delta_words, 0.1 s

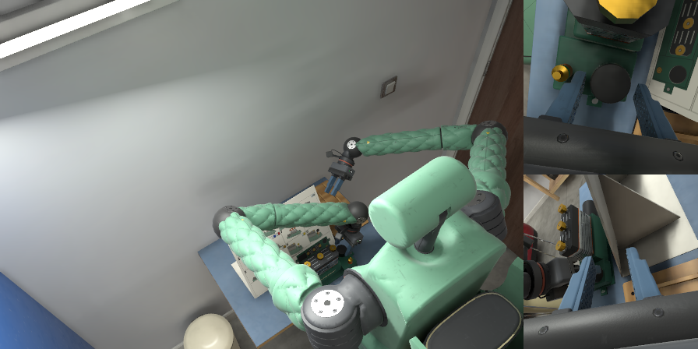R 142 1433 1085, -52 50 -69, -48 50 72, 35. L 173 1563 893, -24 96 -15, -53 0 85, 55. Base. Camera 1636, -8 76 64, 99 10 0

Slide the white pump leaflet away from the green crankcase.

R near 1 L up 25 near 1 tipaway 0
